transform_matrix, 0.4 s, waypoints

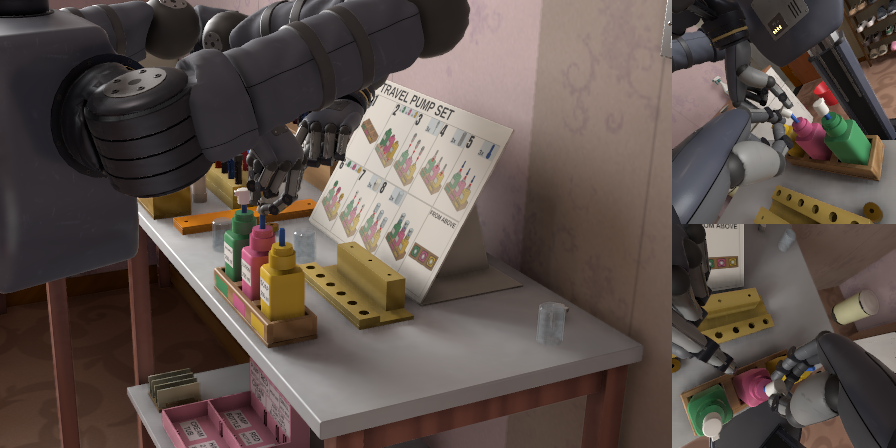R 371 -25 989, -9 29 -95, 29 -91 -31, 10, tips 15 33 124, 24 59 125, 6 56 125, -10 42 58, -22 40 53. L 490 17 982, -35 -14 -93, 85 36 -38, 0, tips 33 -78 95, 29 -110 122, 5 -41 64, -10 -38 59, -22 -37 55. Base. Camera -430 -1013 1413, 65 68 -34, 73 -68 1
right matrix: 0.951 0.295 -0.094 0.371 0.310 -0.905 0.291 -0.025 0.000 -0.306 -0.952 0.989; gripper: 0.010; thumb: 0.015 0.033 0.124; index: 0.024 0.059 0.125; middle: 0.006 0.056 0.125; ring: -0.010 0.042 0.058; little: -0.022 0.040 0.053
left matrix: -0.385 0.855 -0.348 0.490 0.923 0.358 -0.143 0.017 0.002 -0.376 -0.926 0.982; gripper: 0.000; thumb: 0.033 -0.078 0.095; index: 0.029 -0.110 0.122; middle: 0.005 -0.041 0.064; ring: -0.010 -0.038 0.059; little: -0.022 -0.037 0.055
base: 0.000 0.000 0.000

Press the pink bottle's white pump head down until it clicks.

right matrix: 0.951 0.305 -0.051 0.369 0.309 -0.943 0.122 -0.021 -0.011 -0.132 -0.991 0.989; gripper: 0.000; thumb: 0.017 0.039 0.123; index: 0.023 0.054 0.124; middle: 0.007 0.055 0.125; little: -0.021 0.040 0.053
left index: 0.029 -0.109 0.122; little: -0.022 -0.038 0.055
